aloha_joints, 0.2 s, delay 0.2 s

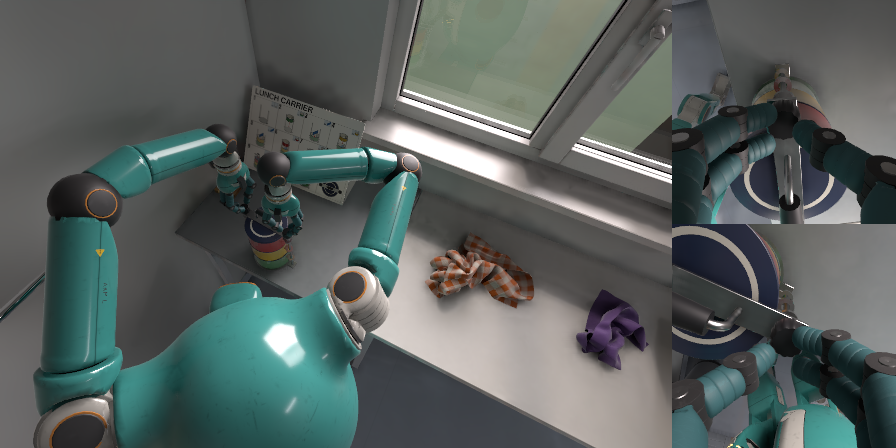R joints 81 67 -48 131 104 -102 -159, 321 -179 229, 0 0 -100, -46 -89 0, 11, tips 0 -14 146, 12 14 147, -12 13 147. L joints 138 14 -123 70 151 -64 171, 447 -98 226, 0 -1 -100, 45 -89 1, 10, tips 0 15 146, 12 -13 146, -12 -13 147. Torso joints 484. Base. Camera -151 -88 997, 47 -24 -85, -41 -91 4
[2.409, 0.244, -2.141, 1.224, 2.640, -1.121, 2.986, 0.08, 0.000, 0.015, 0.146, 0.012, -0.013, 0.146, -0.012, -0.013, 0.147, 1.411, 1.166, -0.845, 2.278, 1.809, -1.776, -2.782, 0.09, 0.000, -0.014, 0.146, 0.012, 0.014, 0.147, -0.012, 0.013, 0.147, 0.484, 0.000, 0.000, 0.000]

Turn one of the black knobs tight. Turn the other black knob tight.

[2.318, 0.278, -2.010, 1.233, 2.460, -1.153, 2.555, 0.08, 0.000, 0.015, 0.146, 0.012, -0.013, 0.146, -0.012, -0.013, 0.146, 1.411, 1.181, -0.895, 2.282, 1.779, -1.735, -2.265, 0.09, 0.000, -0.015, 0.145, 0.012, 0.014, 0.147, -0.012, 0.013, 0.147, 0.483, 0.000, 0.000, 0.000]
